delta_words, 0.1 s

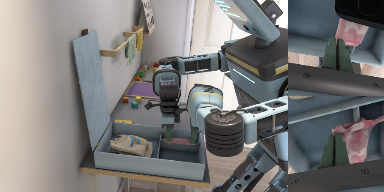R 121 550 900, 8 100 3, 14 -4 99, 2. L 219 551 887, -6 100 5, 14 -4 99, 3. Base. Camera 648, 1 38 92, 100 -4 0

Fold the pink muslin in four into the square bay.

R left 2 down 6 near 14 tipaway 1 close 2 L left 2 down 6 near 15 tipaway 0 open 2
